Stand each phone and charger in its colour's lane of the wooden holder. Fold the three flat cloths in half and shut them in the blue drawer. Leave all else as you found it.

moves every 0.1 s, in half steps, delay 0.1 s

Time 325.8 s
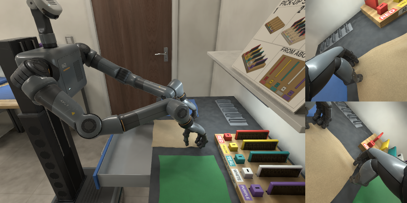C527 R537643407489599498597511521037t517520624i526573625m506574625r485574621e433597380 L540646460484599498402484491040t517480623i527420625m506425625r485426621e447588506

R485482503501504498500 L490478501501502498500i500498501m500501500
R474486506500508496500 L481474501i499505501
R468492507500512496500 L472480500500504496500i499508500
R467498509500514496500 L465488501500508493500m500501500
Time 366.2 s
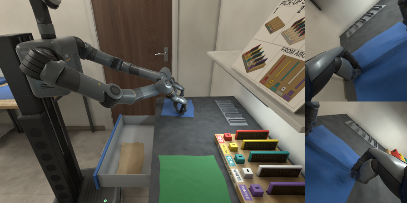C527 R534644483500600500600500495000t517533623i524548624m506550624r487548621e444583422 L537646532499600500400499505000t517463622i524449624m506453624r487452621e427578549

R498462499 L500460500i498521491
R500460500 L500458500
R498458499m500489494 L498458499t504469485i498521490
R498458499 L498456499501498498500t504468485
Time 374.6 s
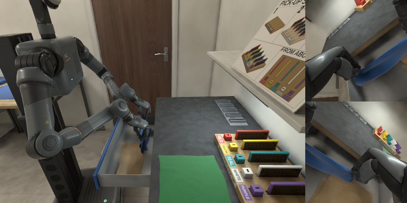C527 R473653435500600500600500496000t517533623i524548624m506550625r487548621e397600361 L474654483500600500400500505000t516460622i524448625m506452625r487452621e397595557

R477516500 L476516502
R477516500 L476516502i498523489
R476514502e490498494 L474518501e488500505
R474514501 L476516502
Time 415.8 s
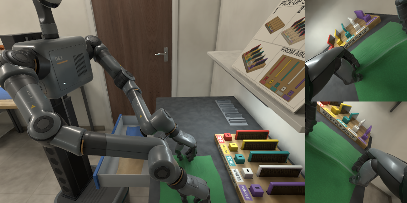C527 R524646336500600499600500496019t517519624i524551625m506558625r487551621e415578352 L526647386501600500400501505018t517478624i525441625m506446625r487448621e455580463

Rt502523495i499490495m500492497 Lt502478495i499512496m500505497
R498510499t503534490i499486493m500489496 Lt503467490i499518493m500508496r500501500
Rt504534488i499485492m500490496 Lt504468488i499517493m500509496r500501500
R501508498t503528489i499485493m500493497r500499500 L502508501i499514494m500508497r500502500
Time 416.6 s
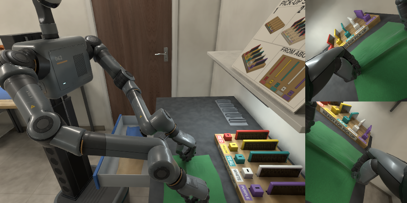C527 R524647336500600500600500495000t516533622i523546623m506549623r487547621e415579352 L526647386501600500400501505000t518464622i524449624m506451624r487453621e455580463

Rt504530488m500491496 Lt503472487i498519491m500511495
R499510497m500491496 Lt503471487i498519492
R499506497t505532487m500490496 L502504501
R501500498 L502496501i498519492
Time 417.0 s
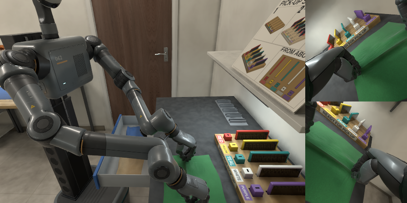C527 R524646336500600500600500495000t516532623i523546623m506548624r487547621e415578352 L526647385500600500400500505000t518465622i524450624m506453624r487453621e455580463

R501490498t505532486 L503488502t503469486i498520491e515496513
R503478499t505533486m500489494 L503476502e521490516
R503466499 L503466502i498520490
R504458500 L502460501t504468486i498521490
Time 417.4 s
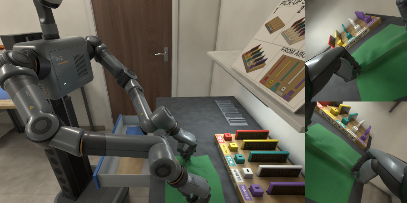C527 R525643336499600500600501495000t516534623i523547624m506547624r487547621e414578351 L527644386500600500400500505000t517465623i524450625m506453624r487453621e458579465

R503456499 L500456500
R503456499502500501500 L502456501
R501458503 L502458501t504468485
R501456503 L501458503
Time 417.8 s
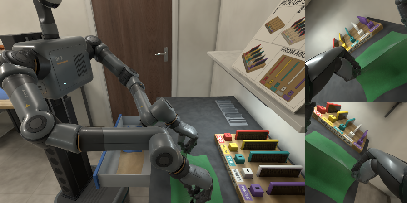C527 R525633336499600500600501495000t516534623i523547624m506547624r487547621e413575348 L527633386500600500400500505000t517464623i524450625m506453624r487453621e461577468

R500454504 L500456504
R499454506 L496454502499500502500
R495458504 L495456504
R494458506 L494458506
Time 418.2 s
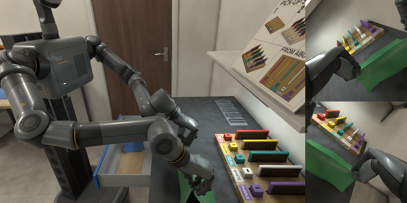C527 R525623337499600500600501495000t516534623i523547624m506547624r487547621e412573345 L527624387500600500400500505000t517464623i524450625m506453624r487453621e463576470

R491458511 L490460510e514494515
R488460514 L488460514
R482466520 L484466521
R477472524 L477472524
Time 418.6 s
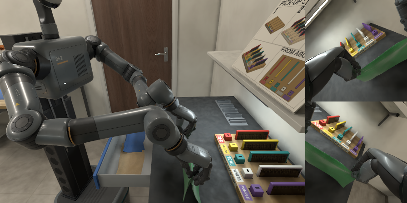C527 R522615340499600500600501495000t516534623i523547624m506547624r487547621e409571342 L524615389500600500400500504000t517464623i524450625m506453624r487453621e466576475

R474480529 L473480526
R471486530 L472486528502500501500
R470494531 L471492530
R470498531e473504487 L470498531
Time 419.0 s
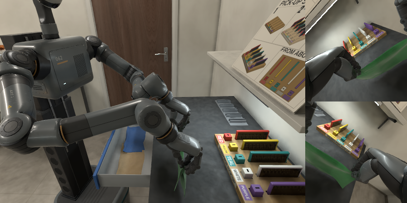C527 R516612346499600500600501495000t516534623i523547624m506547624r487547621e403573340 L518612395499600500400499505000t517464623i524450625m506453624r487453621e466579482

R470500531 L469500533
R469498530 L469498530
R468498532 L469498530e497512533
R469498533 L468500532
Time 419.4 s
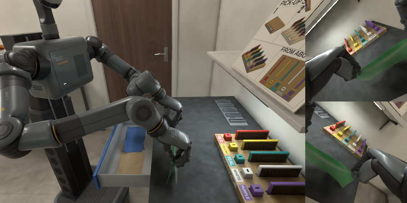C527 R510611353499600500600501495000t516534623i523547624m506547624r487547621e398574337 L512611402499600500400499504000t517464623i524450625m506453624r487453621e465584489

R470498531 L469500533
R470498531 L470500531
R470498531 L470498531
R470500531 L470500531
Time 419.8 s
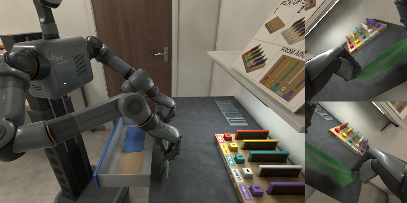C527 R503611360499600500600501495000t516534623i523547624m506547624r487547621e393576336 L505611409499600500400499504000t517464623i524450625m506453624r487453621e463587496

R469500533 L469500533
R469500533 L469500533
R471500534 L472500532
R472502532 L470502531
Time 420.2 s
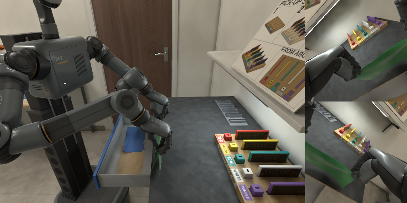C527 R497611367499600500600501495000t516534623i523547624m506547624r487547621e389577336 L498611416499600500400499504000t517464623i524450625m506453624r487453621e460590502

R472502532 L471502534
R469502533 L471502534e491506532
R471502534 L472502532
R472502532 L472504532
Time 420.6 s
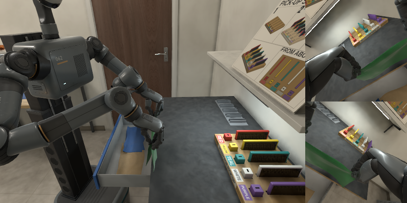C527 R491611374500600500600501495000t516534623i523547624m506547624r487547621e386579336 L492611423499600500400499504000t517464623i524450625m506453624r487453621e457592509

R471502534 L471502534
R471502534 L471502534
R472502532 L472502532
R472504532 L472504532
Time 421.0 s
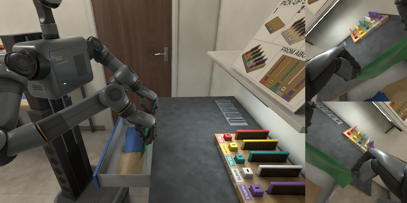C527 R484612381499600500600501495000t516534623i523547624m506547624r487547621e383581337 L486612430499600500400499504000t517464623i524450625m506453624r487453621e454594516

R474508533 L472508532
R474510533 L474510533
R478516531 L478518531
R480526527 L480526527e473510531
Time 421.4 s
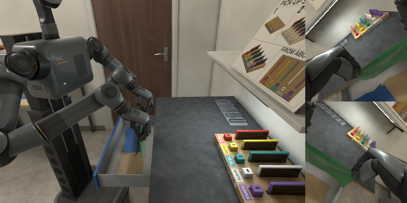C527 R479614388499600500600501495000t516534623i523547624m506547624r487547621e381584338 L480614437499600500400499504000t517464623i524450625m506453624r487453621e449596524

R485534522e492510507 L485534522e472508528
R491540516 L491538516
R498544508 L498542511
R503544506 L503544506
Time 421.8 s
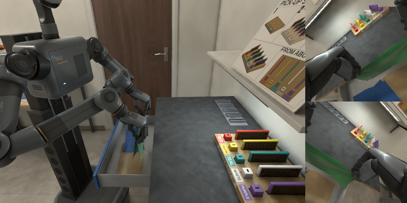C527 R477622392499600500600501495000t516534623i523547624m506547624r487547621e379587340 L478622441499600500400499504000t517464623i524450625m506453624r487453621e444597529

R506542506 L504544505
R507542504 L507544504
R508544502 L510544503
R512540500 L512540503
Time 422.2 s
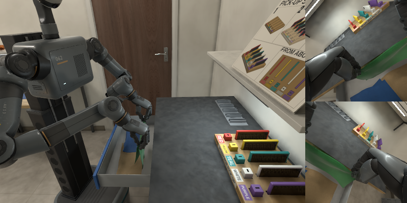C527 R478631392499600500600501495000t516534623i523547624m506547624r487547621e379590343 L480632442499600500400499504000t517464623i524450625m506453624r487453621e441598531

R514538499 L515536502e502496504
R514534499 L516534500
R513526498 L514526499
R509518501 L507518500
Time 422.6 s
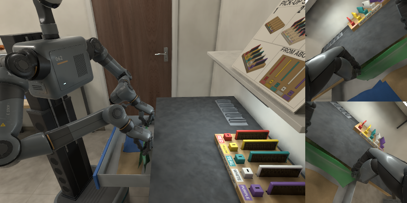C527 R481639392499600500600501495000t516534623i523547624m506547624r487547621e380592345 L483639442499600500400499504000t517464623i524450625m506453624r487453621e441597532

R504508500 L503508499
R500502500
L500500500
hold
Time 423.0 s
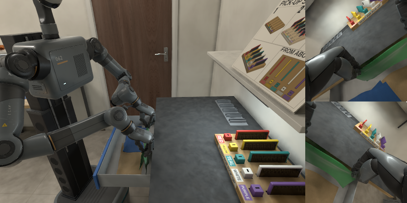C527 R482640392499600500600501495000t516534623i523547624m506547624r487547621e380592345 L483640442499600500400499504000t517464623i524450625m506453624r487453621e441597532

hold
hold
hold
hold
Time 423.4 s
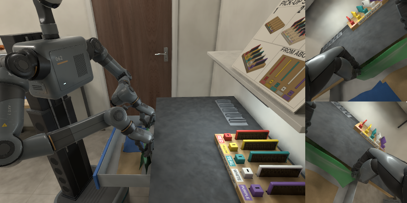C527 R482640392499600500600501495000t516534623i523547624m506547624r487547621e380592345 L483640442499600500400499504000t517464623i524450625m506453624r487453621e441597532

hold
hold
hold
hold
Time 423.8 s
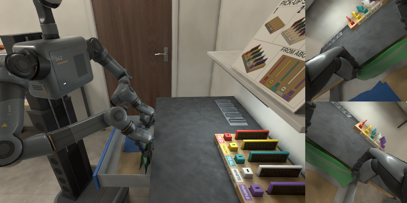C527 R482640392499600500600501495000t516534623i523547624m506547624r487547621e380592345 L483640442499600500400499504000t517464623i524450625m506453624r487453621e441597532

hold
hold
hold
hold
hold
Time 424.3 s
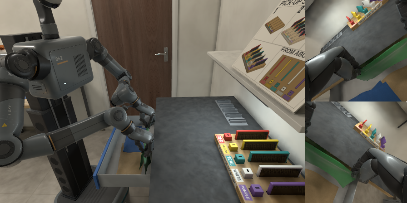C527 R482640392499600500600501495000t516534623i523547624m506547624r487547621e380592345 L483640442499600500400499504000t517464623i524450625m506453624r487453621e441597532

hold
hold
R506510501 L507508500501500498500
R509520501498500499500 L512518500
R504524500 L505524499
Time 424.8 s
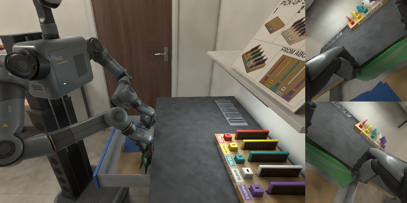C527 R483642392500600500600500495000t516534623i523547624m506547624r487547621e381593346 L484642442500600500400500504000t517464623i524450625m506453624r487453621e441597531

R497524501 L496526500
R490524501 L488524500
R484522500 L485520503
R480520502e484500495 L480518502
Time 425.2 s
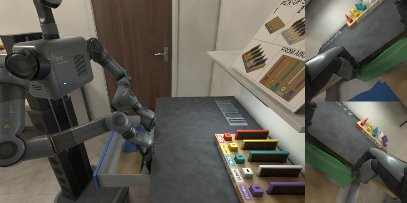C527 R481647393500600500600500495000t516534623i523547624m506547624r487547621e379594347 L482647442500600500400500504000t517464623i524450625m506453624r487453621e439599531

R478516501 L478516501
R477512500 L477512500
R474508501 L474508501
R471504502 L473504503e494500506
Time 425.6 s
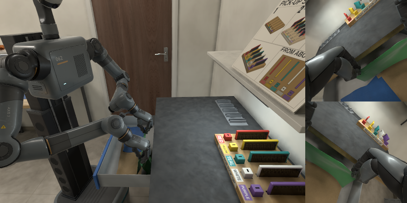C527 R476650393500600500600500495000t516534623i523547624m506547624r487547621e375594346 L478650442500600500400500504000t517464623i524450625m506453624r487453621e437600532

R471502502 L471504502
R474502501 L474502501
R474502501 L474502501
R474502501 L474502501
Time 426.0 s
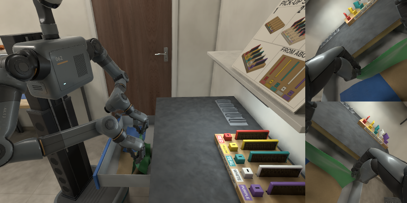C527 R470650393500600500600500495000t516534623i523547624m506547624r487547621e369594346 L472650442500600500400500504000t517464623i524450625m506453624r487453621e435600533

R474502501 L471502502
R471502502 L471502502
R472502500 L474502501
R477502500 L477504500
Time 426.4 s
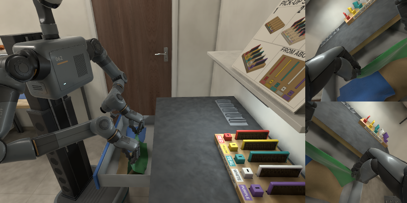C527 R465651393500600500600500495000t516534623i523547624m506547624r487547621e366593345 L466651442500600500400500504000t517464623i524450625m506453624r487453621e433601533

R481502501 L481502501
hold
R497500501 L496500500500502500500
hold
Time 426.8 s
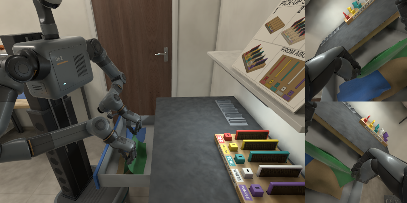C527 R462651393500600500600500495000t516534623i523547624m506547624r487547621e362593345 L463651442500600500400500505000t517464623i524450625m506453624r487453621e431602534

hold
hold
hold
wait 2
R494490499499500497500 L495490501499500497500
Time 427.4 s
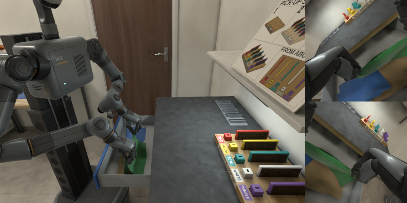C527 R462651393500600500600500495000t516534623i523547624m506547624r487547621e362593345 L463651442500600500400500505000t517464623i524450625m506453624r487453621e431602534

R488478500500500496500 L489478503500500496500
R485474503500500496500 L486474501500498496500e502498501
R485474503500500496500 L486474501500498496500
R484476500500500496500 L486474501500500496500
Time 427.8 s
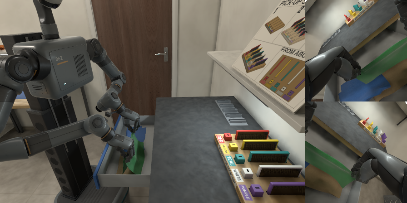C527 R459646394503600500600497495000t516534623i523547624m506547624r487547621e358591344 L461647443503600500400503504000t517464623i524450625m506453624r487453621e431601534

R481476501499500497500 L483476502500500496500
R480476502499500497500 L480478502500500496500
R478480501500500496500e480484491 L478478501499500495500
R478482501500498496500 L477482500500500496500
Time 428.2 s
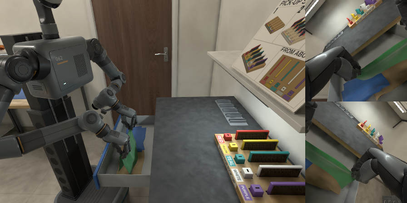C527 R455641394506600500600494495000t516534623i523547624m506547624r487547621e354588342 L457641443506600500400506504000t517464623i524450625m506453624r487453621e429602534

R477482500500500496500 L477482500500500496500
R477484500499500497500 L477484500
R474486501499500497500 L474486501499500497500
R473486503499500497500 L473488503
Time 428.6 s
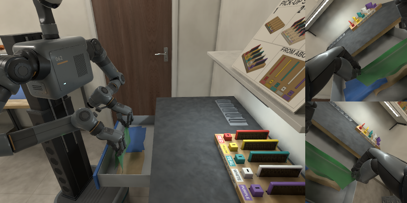C527 R451638394509600500600491495000t516534623i523547624m506547624r487547621e349585341 L452638443509600500401509504000t517464623i524450625m506453624r487453621e428603534

R471490502499500497500 L471490502501500498500
R471494502 L471494502501500498500
R473496503 L472496500
R477498500 L477498500
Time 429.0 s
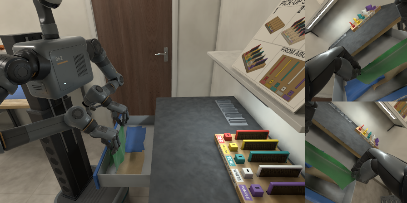C527 R444636394510599500599490495000t516534623i523547624m506547624r487547621e343582341 L446636443511599500401511504000t517464623i524450625m506453624r487453621e425604533

R481500501 L481500501
L488500500
R496502500
hold
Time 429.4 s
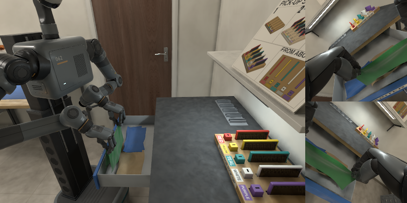C527 R441636395510599499599490495000t516534623i523547624m506547624r487547621e340580341 L443635443511599500401511504000t517464623i524450625m506453624r487453621e424605533

R500500500
hold
hold
hold
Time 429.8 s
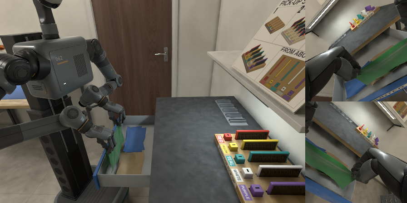C527 R441636394510599499599490495000t516534623i523547624m506547624r487547621e340580341 L443635443511599500401511504000t517464623i524450625m506453624r487453621e424605533

hold
hold
hold
hold
